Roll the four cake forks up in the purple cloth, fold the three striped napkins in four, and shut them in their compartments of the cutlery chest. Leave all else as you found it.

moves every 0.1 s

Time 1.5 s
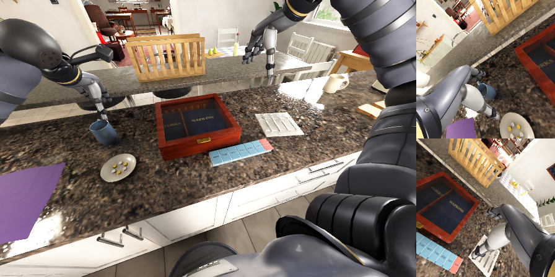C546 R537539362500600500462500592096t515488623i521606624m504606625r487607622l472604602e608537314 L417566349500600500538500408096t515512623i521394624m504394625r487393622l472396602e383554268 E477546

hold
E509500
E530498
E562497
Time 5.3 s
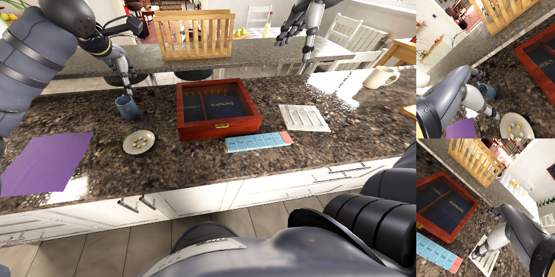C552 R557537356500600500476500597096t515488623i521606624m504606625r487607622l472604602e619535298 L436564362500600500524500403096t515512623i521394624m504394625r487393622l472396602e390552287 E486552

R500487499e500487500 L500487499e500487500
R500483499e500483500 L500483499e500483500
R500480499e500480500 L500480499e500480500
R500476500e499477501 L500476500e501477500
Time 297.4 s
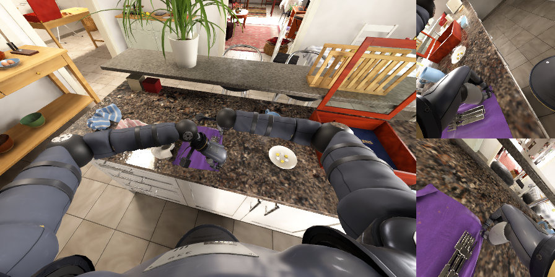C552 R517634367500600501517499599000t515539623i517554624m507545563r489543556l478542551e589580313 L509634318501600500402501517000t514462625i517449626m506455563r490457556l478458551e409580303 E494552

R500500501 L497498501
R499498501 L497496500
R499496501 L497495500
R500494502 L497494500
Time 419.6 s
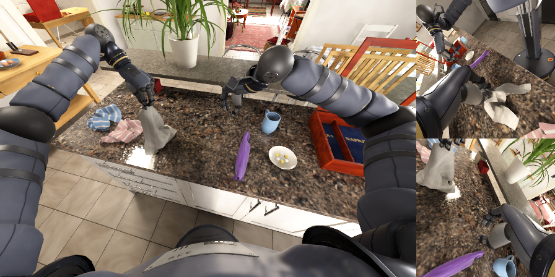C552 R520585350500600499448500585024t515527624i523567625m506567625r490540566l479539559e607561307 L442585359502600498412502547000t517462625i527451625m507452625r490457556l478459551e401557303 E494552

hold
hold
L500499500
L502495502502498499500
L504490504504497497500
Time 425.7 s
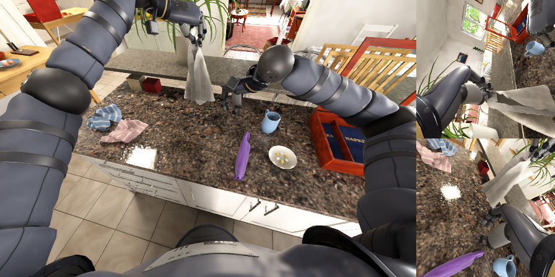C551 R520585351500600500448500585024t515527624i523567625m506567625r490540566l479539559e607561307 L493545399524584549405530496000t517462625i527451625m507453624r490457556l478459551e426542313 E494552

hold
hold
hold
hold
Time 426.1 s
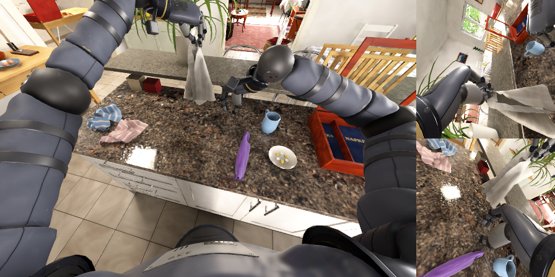C551 R520585351500600500448500585024t515527624i523567625m506567625r490540566l479539559e607561307 L493545399524584549405530496000t517462625i527451625m507453624r490457556l478459551e426542313 E494552

hold
hold
hold
hold
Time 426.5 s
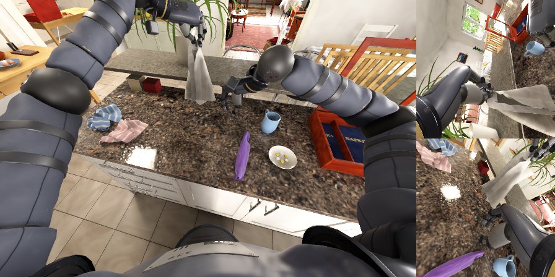C551 R520585351500600500448500585024t515527624i523567625m506567625r490540566l479539559e607561307 L493545399524584549405530496000t517462625i527451625m507453624r490457556l478459551e426542313 E494552

hold
hold
hold
hold
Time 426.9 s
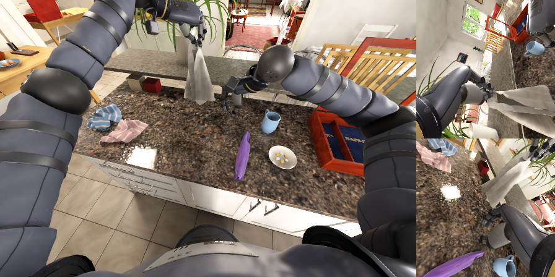C551 R520585351500600500448500585024t515527624i523567625m506567625r490540566l479539559e607561307 L493545399524584549405530496000t517462625i527451625m507453624r490457556l478459551e426542313 E494552

hold
hold
hold
hold
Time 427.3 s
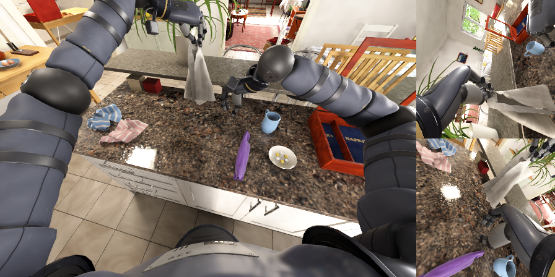C551 R520585351500600500448500585024t515527624i523567625m506567625r490540566l479539559e607561307 L493545399524584549405530496000t517462625i527451625m507453624r490457556l478459551e426542313 E494552

hold
hold
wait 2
L498503500
L498503499
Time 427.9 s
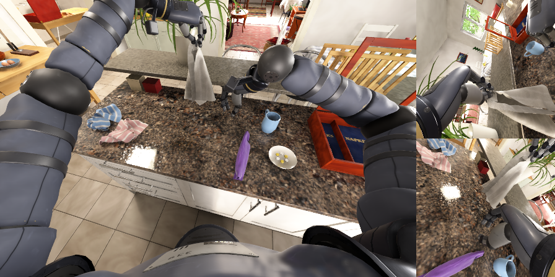C552 R520585350500600499448500585024t515527624i523567625m506567625r490540566l479539559e607561307 L493546399524584549405530496000t517462625i527451625m507453624r490457556l478459551e426542313 E494552

L498503498
L498502497
L498501497
L498501497
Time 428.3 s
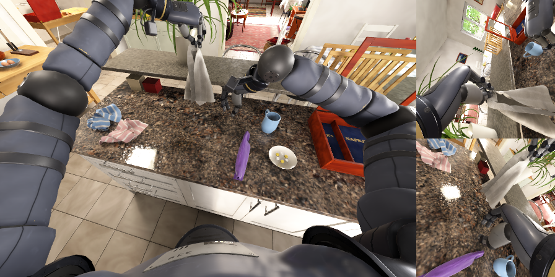C552 R520585350500600499448500585024t515527624i523567625m506567625r490540566l479539559e607561307 L492546398524584549405530496000t517462625i527451625m507453624r490457556l478459551e424543313 E494552

L499502497
L499502498
L498502498
L498502497
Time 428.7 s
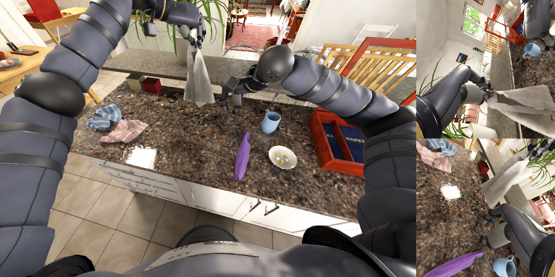C552 R520585350500600499448500585024t515527624i523567625m506567625r490540566l479539559e607561307 L492546396525584549405530496000t517462625i527451625m507453624r490457556l478459551e422544312 E494552

L498502497
L498502498
L498502498
L499502497
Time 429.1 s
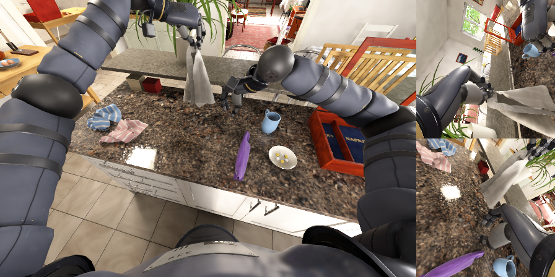C552 R520585350500600499448500585024t515527624i523567625m506567625r490540566l479539559e607561307 L492546395525584548405530496000t517462625i527451625m507453624r490457556l478459551e421544312 E494552

L499501497
L499500496
L499499495
L499500496
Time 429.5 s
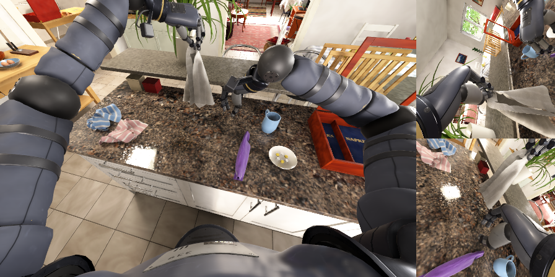C552 R520585350500600499448500585024t515527624i523567625m506567625r490540566l479539559e607561307 L491546393525584548405530496000t517462625i527451625m507453624r490457556l478459551e419545311 E494552

L499500496
L500500496
L500500497
L499500497
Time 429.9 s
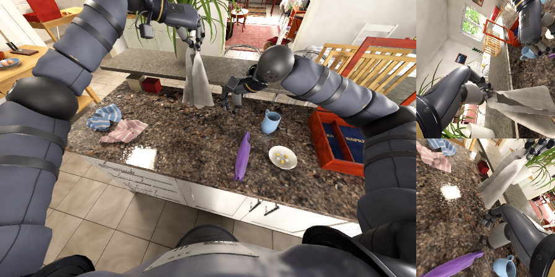C552 R520585350500600499448500585024t515527624i523567625m506567625r490540566l479539559e607561307 L491546392525584547405530496000t517462625i527451625m507453624r490457556l478459551e418545311 E494552

L499499496
L499499495
L499500495
L500500495
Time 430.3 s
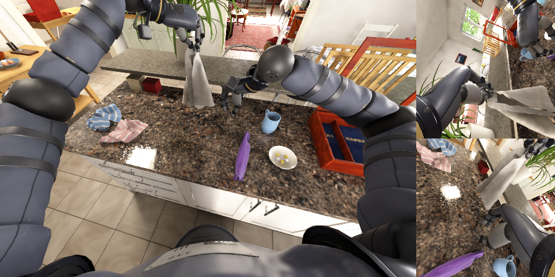C552 R520585350500600499448500585024t515527624i523567625m506567625r490540566l479539559e607561307 L491546390525584547405530496000t517462625i527451625m507453624r490457556l478459551e416546310 E494552

L499500494
L499500493
L499500493
L499500492
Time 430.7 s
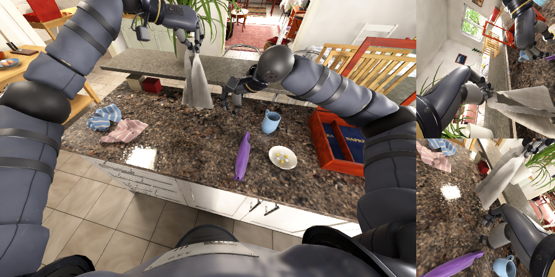C552 R520585350500600499448500585024t515527624i523567625m506567625r490540566l479539559e607561307 L491546387525584547405530496000t517462625i527451625m507453624r490457556l478459551e414547309 E494552

L498500491e490497496
L498500490e490498496
L499499488
L498500487
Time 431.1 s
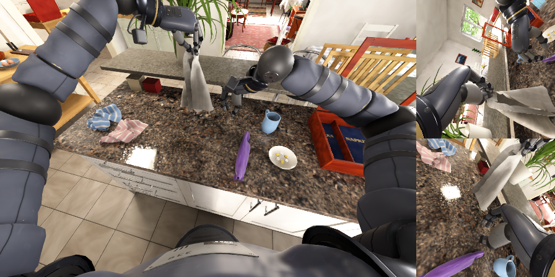C552 R520585350500600499448500585024t515527624i523567625m506567625r490540566l479539559e607561307 L490546382525584548405530496000t517462625i527451625m507453624r490457556l478459551e410547308 E494552

L498499487
L498500487
L498500486
L498500486
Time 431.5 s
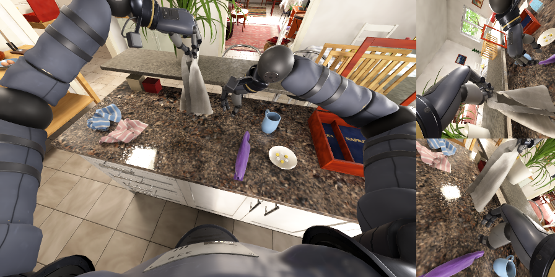C552 R520585350500600499448501585024t515527624i523567625m506567625r490540566l479539559e607561307 L489546376525584548405530496000t517462625i527451625m507453624r490457556l478459551e405548305 E494552

L498499486
L498499487
L499500489
L499500491
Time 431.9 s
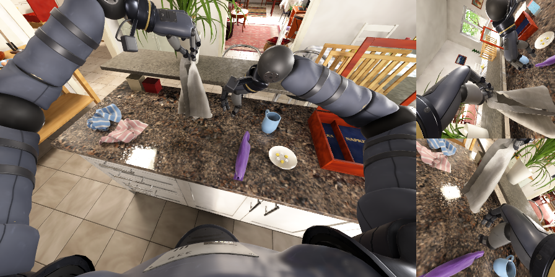C552 R520585350500600499448500585024t515527624i523567625m506567625r490540566l479539559e607561307 L488547371525584547405530496000t517462625i527451625m507453624r490457556l478459551e401548303 E494552

L499500493
L499499496
hold
hold
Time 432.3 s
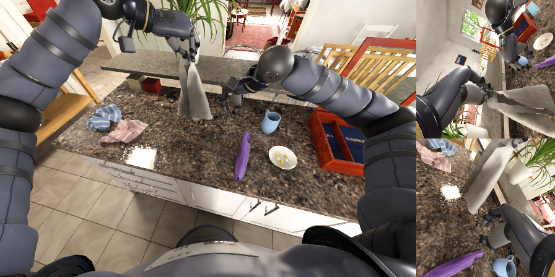C552 R520585350500600499448500585024t515527624i523567625m506567625r490540566l479539559e607561307 L488546370525584547405530496000t517462625i527451625m507453624r490457556l478459551e400549303 E494552

L500500500
hold
hold
hold
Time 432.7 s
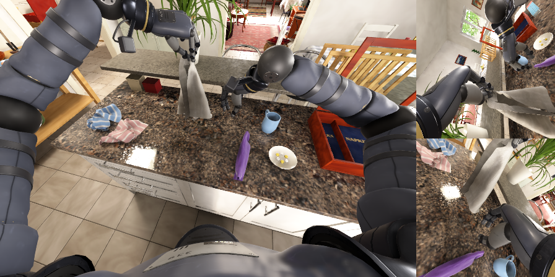C552 R520585350500600499448500585024t515527624i523567625m506567625r490540566l479539559e607561307 L488546370525584547405530496000t517462625i527451625m507453624r490457556l478459551e400549303 E494552

hold
hold
hold
hold
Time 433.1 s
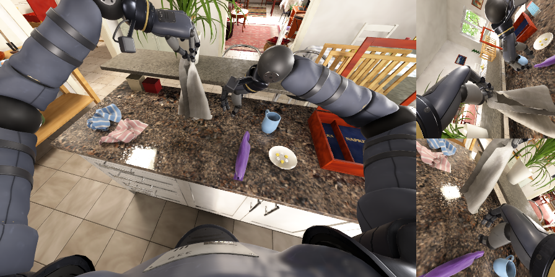C552 R520585350500600499448500585024t515527624i523567625m506567625r490540566l479539559e607561307 L488546370525584547405530496000t517462625i527451625m507453624r490457556l478459551e400549303 E494552

hold
hold
hold
hold
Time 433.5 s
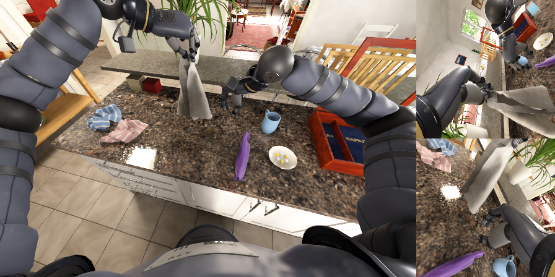C552 R520585350500600499448500585024t515527624i523567625m506567625r490540566l479539559e607561307 L488546370525584547405530496000t517462625i527451625m507453624r490457556l478459551e400549303 E494552

hold
hold
hold
hold
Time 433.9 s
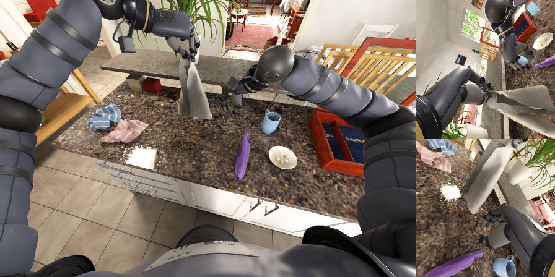C552 R520585350500600499448500585024t515527624i523567625m506567625r490540566l479539559e607561307 L488546370525584547405530496000t517462625i527451625m507453624r490457556l478459551e400549303 E494552

hold
hold
hold
hold
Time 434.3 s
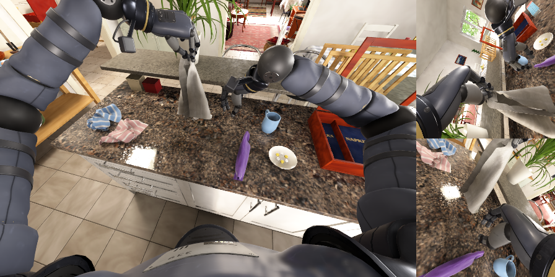C552 R520585350500600499448500585024t515527624i523567625m506567625r490540566l479539559e607561307 L488546370525584547405530496000t517462625i527451625m507453624r490457556l478459551e400549303 E494552

hold
hold
hold
hold
hold
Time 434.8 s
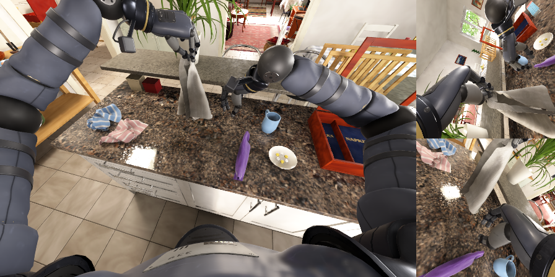C552 R520585350500600499448500585024t515527624i523567625m506567625r490540566l479539559e607561307 L488546370525584547405530496000t517462625i527451625m507453624r490457556l478459551e400549303 E494552

hold
hold
hold
hold
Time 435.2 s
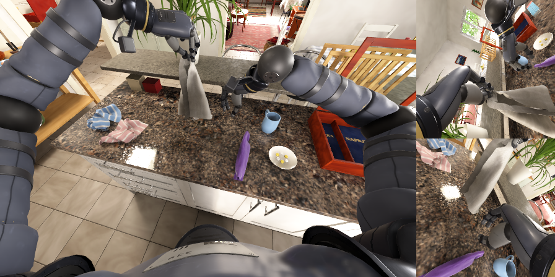C552 R520585350500600499448500585024t515527624i523567625m506567625r490540566l479539559e607561307 L488546370525584547405530496000t517462625i527451625m507453624r490457556l478459551e400549303 E494552

hold
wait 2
L498500500500499500500
L495500501500497500500
L491501501500494500500
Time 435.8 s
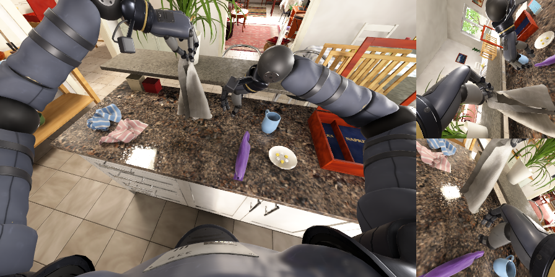C552 R520585350500600499448500585024t515527624i523567625m506567625r490540566l479539559e607561307 L486546370523584548405530493000t517462625i527451625m507453624r490457556l478459551e399549302 E494552

L489501501500493500500
L488501502500493500500e489495492
L488501502500492500500e491493493
L488501502500492500500
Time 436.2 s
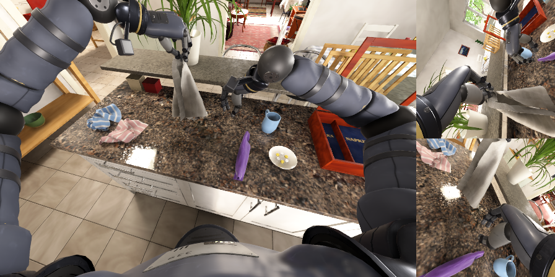C552 R520585350500600499448501585024t515527624i523567625m506567625r490540566l479539559e607560307 L481547371518585550406530482000t517462625i527451625m507453624r490457556l478459551e395546299 E494552

L488501502500492500500
L488500503500492500500
L488502502500492500500
L488501502500493501500
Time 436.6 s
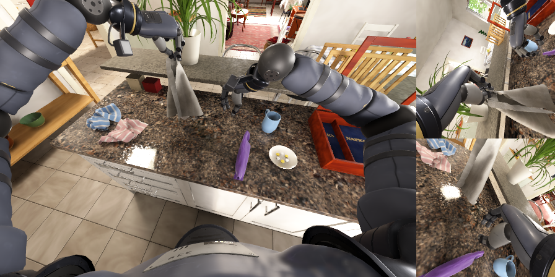C552 R520584350500600499448500585024t515527624i523567625m506567625r490540566l479539559e607560307 L476547372512585552409530471000t517462625i527451625m506454624r490457556l478459551e392545297 E494552

L488501502500493501500
L488501502500492500500
L488501502500492500500
L488501502500492500500
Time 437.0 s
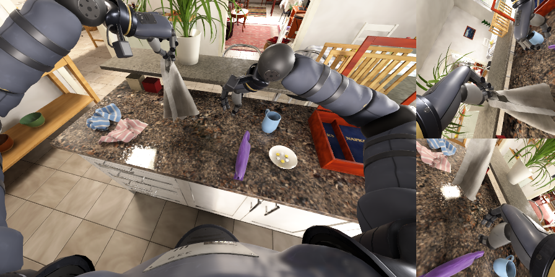C552 R520584350500600499448500585024t515527624i523567625m506567625r490540566l479539559e607560307 L470547374505585553413530461000t517461625i527451625m506455623r490457556l478459551e390545295 E494552

L488501503500492500500
L488501503500492500500
L489501502500493500500
L490503500500493500500
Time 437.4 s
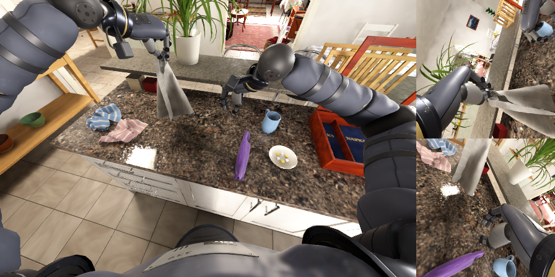C552 R520584350500600499448501585024t515527624i523567625m506567625r490540566l479539559e607560307 L465548375499585553418530451000t517461625i527451625m506455623r490457556l478459551e388544293 E494552

L492504499500493500500
L496506495
L501509492
L503510491
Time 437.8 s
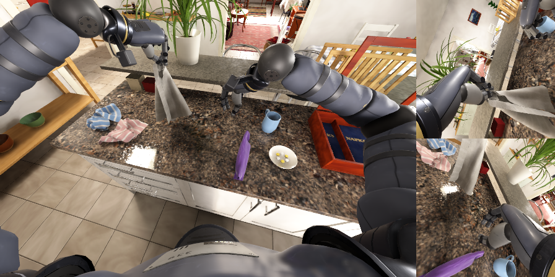C552 R520584350500600499448500585024t515527624i523567625m506567625r490540566l479539559e607560307 L464551372497585553421530447000t517461625i527451625m506455623r490457556l478459551e386545291 E494552

L503510491
L503509491
L503509491
L503509491e496500496
